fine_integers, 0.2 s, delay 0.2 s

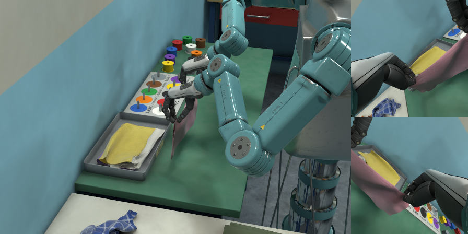R 435 -113 166, 13 -4 -99, 99 -5 14, 0, tips 15 38 123, 20 52 125, 4 50 124. L 445 76 167, 14 0 -99, -99 5 -14, 0, tips 16 -39 123, 21 -53 126, 4 -54 124. Base. Camera 231 1371 917, 14 -86 -49, -98 -18 2
43527,-11341,16631,21934,20752,1099,0,1542,3815,12322,2034,5248,12521,351,4989,12450,44457,7612,16681,-20938,22015,-1507,0,1575,-3910,12297,2074,-5343,12571,437,-5363,12374,0,0,0

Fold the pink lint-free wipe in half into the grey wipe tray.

44435,-8247,16418,21927,20751,1105,60,1709,5224,11806,2000,4259,12080,410,4549,12209,45351,10729,16376,-20938,22012,-1515,0,1660,-5164,11836,1970,-4104,12047,447,-5104,12257,-1,-22,0
